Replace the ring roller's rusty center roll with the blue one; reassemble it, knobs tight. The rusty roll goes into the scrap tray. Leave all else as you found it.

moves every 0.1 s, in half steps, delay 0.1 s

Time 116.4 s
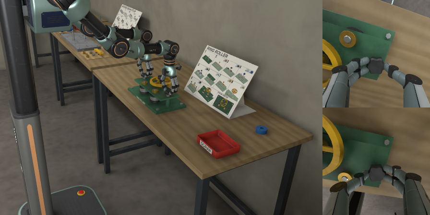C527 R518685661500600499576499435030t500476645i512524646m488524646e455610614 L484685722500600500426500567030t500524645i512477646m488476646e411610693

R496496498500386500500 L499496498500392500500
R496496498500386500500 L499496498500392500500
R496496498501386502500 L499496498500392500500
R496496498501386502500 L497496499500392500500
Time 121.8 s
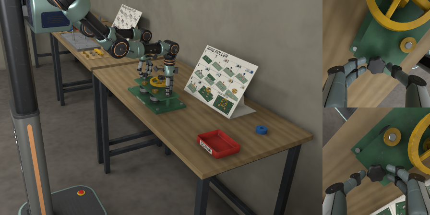C527 R518684661500600500524500597046t500468645i512531646m488531646e455610614 L484684722501600500438501421045t500532646i512470647m488470647e410611693

R498498497499606498500 L496498498501616502500
R496498498499606498500 L496496498500614500500
R497498499500606500500 L497496499500614500500
R497496499502608499500 L497498499500616500500
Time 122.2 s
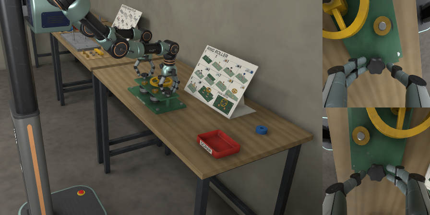C527 R518684661500600499587500549046t500468645i512531646m488531646e454610614 L484684722500600500400500497045t500532646i512470647m488470647e410611693

R497496499502604499500 L497498499500614500500
R496498498500606500500 L497496499500616500500
R496498498500608500500 L497496499502616499500
R499498498500606500500 L497498499502614499500
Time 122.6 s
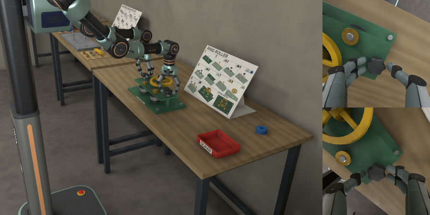C527 R518684661500600500596500471046t500468645i512531646m488531646e455610614 L484684722500600500434500575045t500532646i512470647m488470647e411610693

R497498499500604500500 L496498498500612500500
R497496499500606500500 L496498498500614500500
R497498499500604500500 L497498499500604500500
R499498498499606498500 L497498499500566500500
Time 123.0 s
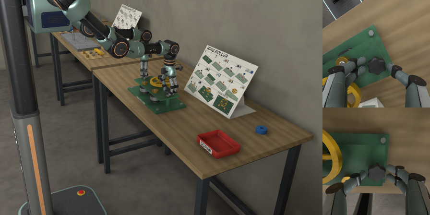C527 R518684661499600500546500411046t500468645i512531646m488531646e455610614 L484685722501600500513500599045t500532646i512470647m488470647e410611693

R498496497499600498500 L497496499502524499500
R496496498502560499500
hold
R497498499500502500500
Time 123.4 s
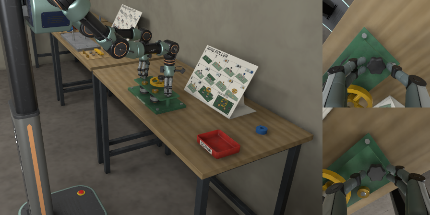C527 R518684661500600500490500400046t500468645i512531646m488531646e454611614 L484684722501600500533500594045t500532646i512470647m488470647e410611693

hold
hold
R497498499500500500500 L499498498
hold
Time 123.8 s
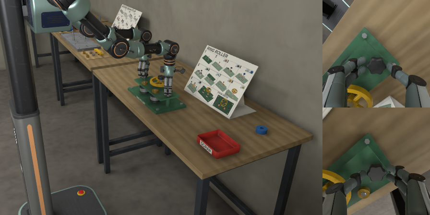C527 R518684661500600500490500400046t500468645i512531646m488531646e455610614 L484685722501600500533500595045t500532646i512470647m488470647e410611693

R498496497t500504500i500496500m500495500 Lt500495500i500505500m500505500
hold
Rt500504500i500496500 Lt500495500i500505500m500505500
R497498499t500504500i500496500m500496500 Lt500495500i500505500m500505500
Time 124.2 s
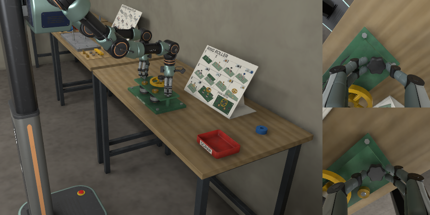C527 R518684661500600500490500400038t500472645i512527646m488526646e455610614 L484685722501600500532500595036t500528646i512474647m488474647e410611693

Rt500504500i500496500m500496500 Lt500498500i500505500m500505500
Rt500504500i500496500m500496500 Lt500501500i500505500m500505500
Rt500500501i500500501m500499500 Lt500491497i500506498m500506498
Rt500509497i500494498m500493498 Lt500480493i500512496m500512496
Rt500518494i500487496m500486496 Lt500473489i500517493m500517493
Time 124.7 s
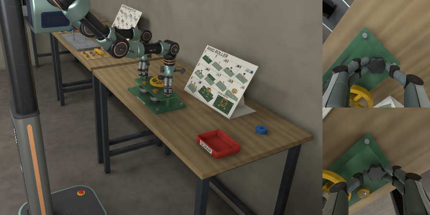C527 R518684661500600500490500400034t500474646i512525647m488525647e455610614 L484685721501600500532500595032t500526645i512477647m488477647e410611693

Rt500524490i500481494m500481494 Li500517494m500517494
R496496498500476500500i500482494 L497496499500476500500t500475490i500518494m500518494
R496496498500434500500t500524491i500481494m500480494 L497496499500434500500
R497496499500404500500 L496496498500404500500
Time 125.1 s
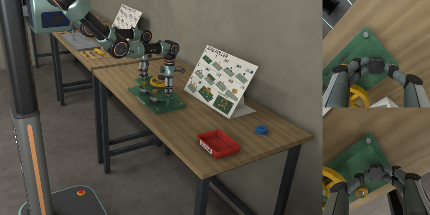C527 R518684661500600500505500400030t500476645i512524646m488523646e455610614 L484685722500600500518500598030t500525645i512477646m488477646e410611693

R497496499500396500500 L496496498500396500500
R496496498502396499500 L497496499500396500500
R496496498502394499500 L496496498500396500500
R497496499500394500500 L495496499500394500500
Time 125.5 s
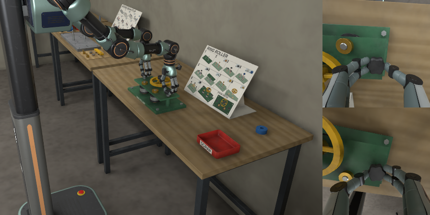C527 R518684661500600500581500441030t500476645i512524646m488523647e454611614 L484685722500600500435500576030t500525645i512477646m488477646e411610693

R497496499500394500500 L495496499499394498500
R497496499500394500500 L495496499499396498500
R497496499500396500500 L496496498500396500500
R497496499500392500500 L496496498500392500500
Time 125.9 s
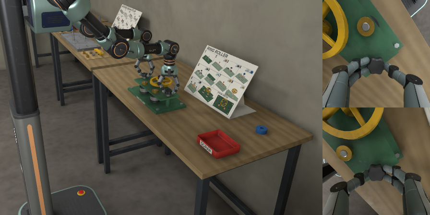C527 R518684661500600500598500517030t500476645i512524646m488523647e454611614 L484685722501600500400501506030t500524645i512477646m488477646e410611693

R497496499500394500500 L496496498500394500500
R496496498500396500500 L496496498498396501500
R496496498500396500500 L496496498497396499500
R495496499500394500500 L495496499499394498500
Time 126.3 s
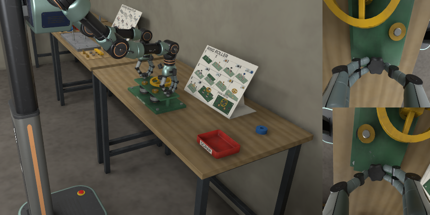C527 R518684661501600500556500583030t500476645i512523646m488523647e454611614 L484685722500600500426500433030t500524645i512477646m488477646e411610693

R495496499500392500500 L495496499500392500500
R495496499498392501500 L496496498500392500500
R496496498498392501500 L496496498500392500500
R496496498500392500500 L496496498500394500500
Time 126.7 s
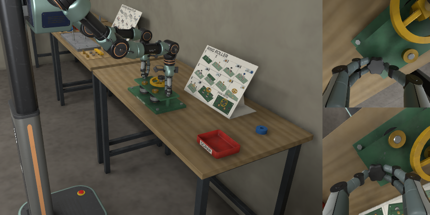C527 R518684661500600500488500599030t500476645i512523646m488523647e454611614 L484684722500600500488500401030t500524645i512477646m488477646e410611693

R496496498500396500500 L496496498499396498500
R496496498500394500500 L496496498499394498500
R496496498500394500500 L496496498500394500500
R496496498500392500500 L496496498500392500500
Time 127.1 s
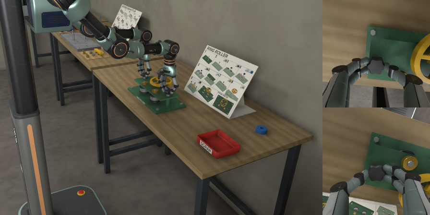C527 R518684661500600500420500560030t500476645i512523646m488523647e454611614 L484684722500600500563500423030t500524645i512477646m488477646e410611693

R496496498500396500500 L496496498499396498500
R496496498499394498500 L496496498499394498500
R496496498499394498500 L496496498499394498500
R496496498500420500500 L496496498500420500500
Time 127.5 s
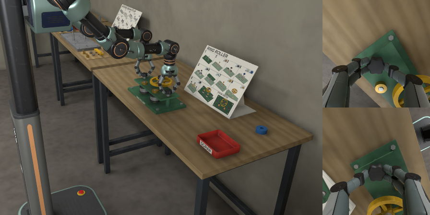C527 R518684661500600500401500484030t500476645i512523646m488523647e454611614 L484684722500600500600500493030t500524645i512477646m488477646e410611693

R496498498500462500500 L496496498500462500500
hold
hold
hold
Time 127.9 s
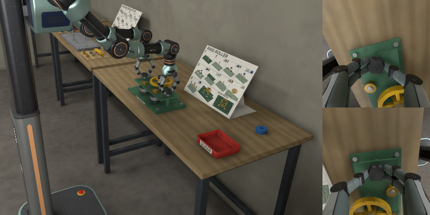C527 R518684661500600500409500458030t500476645i512523646m488523647e454611614 L484684722500600500598500519030t500524645i512477646m488477646e411610693

hold
hold
R495496496
hold
Lt500476491i500519493m500519493
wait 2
Rt500513496i500491497m500490497 Lt500488496i500510497m500510497
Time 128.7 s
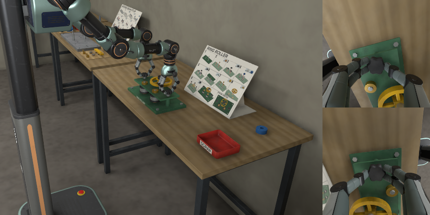C527 R518684661500600500409500458030t500476645i512523646m488523647e454611614 L484684722500600500598500519030t500524645i512477646m488477646e410611693

Rt500501500i500500501m500500501 Lt500499500i500500501m500500501
Rt500499500i500502500m500502500 Lt500501500i500498500m500498500
R496498498t500498500i500503500m500503500 Lt500502500i500497500m500497500
Rt500497499i500504499m500504499 Lt500503499i500496499m500496499
Rt500495500i500505500m500506500 Lt500505500i500494500m500494500
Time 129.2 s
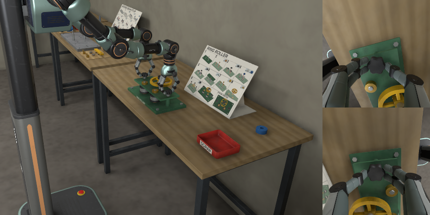C527 R518684661500600500409500458035t500472646i512525647m488525647e454611614 L484684722500600500598500519035t500527646i512475647m488475647e410611693

Rt500495500i500504500
Rt500497500i500503500
Rt500499500 Lt500501500
hold
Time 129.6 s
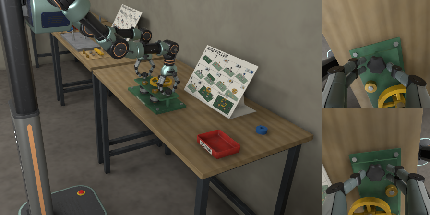C527 R517684661500600500409500458046t500467645i512530646m488530647e454611614 L484684722500600500598500519045t500532645i512470647m488469647e410611693

R499498498500526500500 L497498499500524500500
R499498498500572500500 L497498499500566500500
R497496499500602500500 L497498499500596500500
R497496499500612500500 L497496499500604500500
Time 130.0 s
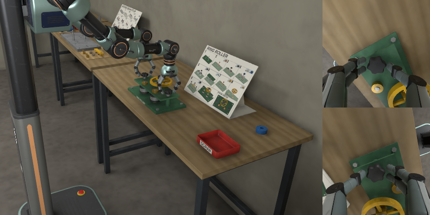C527 R518684661500600500400500504046t500467645i512531646m488530647e454611614 L484684722500600500597500475045t500532645i512469647m488469647e411610693

R496498498500612500500 L497496499502604499500
R498498497500616500500 L497496499502608499500
R498496497500614500500 L496498498500604500500
R497496499499616498500 L496498498500606500500
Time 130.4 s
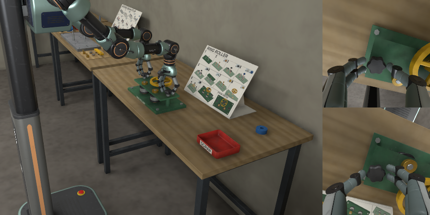C527 R518684661500600500438500578046t500467645i512531646m488530647e454611614 L484684722500600500550500414045t500532645i512469647m488469647e410611693

R497498499499616498500 L497498499500608500500
R497498499500616500500 L497498499500608500500
R497498499502616499500 L497498499500606500500
R497496499502616499500 L497498499502606499500
